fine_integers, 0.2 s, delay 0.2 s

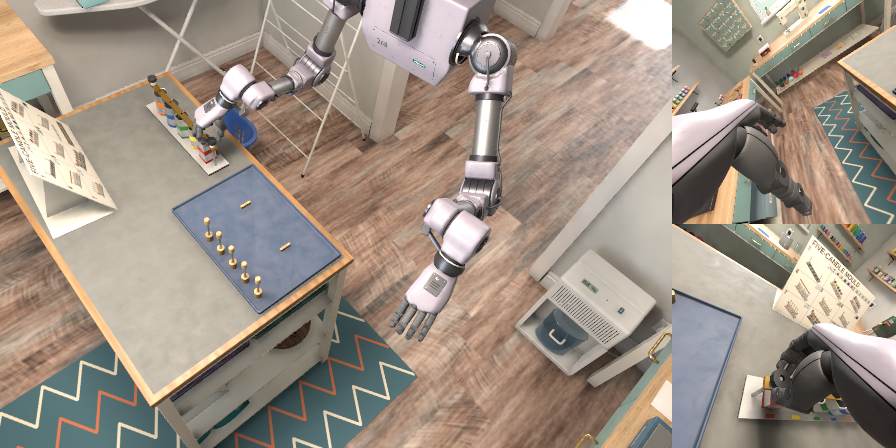R 453 -389 133, 0 0 -100, 86 -50 0, 26, tips 13 27 124, 22 67 125, 5 67 125, -12 43 56, -28 40 50. L 592 425 293, 0 0 -100, -100 0 0, 96, tips 15 12 123, 26 -105 124, 5 -106 125, -16 -106 122, -40 -102 103. Base. Camera 1128 526 1292, -49 -30 -82, -63 77 9
45323,-38868,13292,27207,15668,36,2551,1279,2668,12397,2227,6710,12529,500,6729,12547,-1174,4250,5600,-2781,4041,5034,59247,42528,29266,-22214,22212,-1,9600,1504,1200,12308,2592,-10544,12443,500,-10620,12530,-1612,-10633,12168,-3972,-10202,10318,0,0,0

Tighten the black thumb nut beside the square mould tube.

45242,-38949,13292,25357,18481,-1,3655,1398,2063,12377,2284,7344,12537,500,7150,12550,-1174,4150,6000,-2731,3891,5434,59227,42515,29252,-22216,22212,1,9600,1500,1196,12309,2592,-10541,12444,500,-10617,12531,-1612,-10633,12168,-3972,-10201,10319,3,1,2
